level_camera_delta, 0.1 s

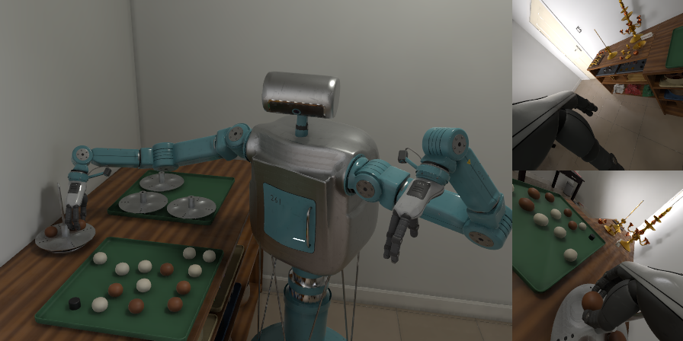R -569 761 1356, 0 100 0, -9 0 -100, 32, tips 16 23 124, 21 71 125, 4 70 125. L 314 496 827, 0 100 0, 65 0 76, 96, tips 15 12 123, 21 -106 124, 4 -106 125. Base. Camera 841, 1 38 92, 100 -2 0

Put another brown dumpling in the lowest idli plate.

R500517500500500500485t500504499i500498500m500499499 B500500500
